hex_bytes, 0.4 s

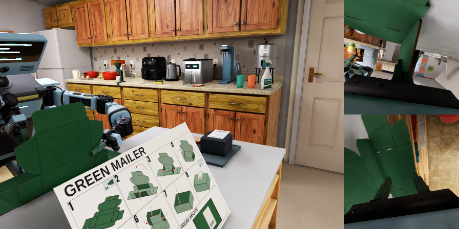R -625 357 929, 45 84 -30, -71 54 45, 56. L -345 391 922, -52 26 -81, 84 3 -54, 2. Base. Camera 469, -1 25 97, 100 3 0

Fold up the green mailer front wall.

79D9B2AE995F80C7F97E4800800800800800800FFF800800800
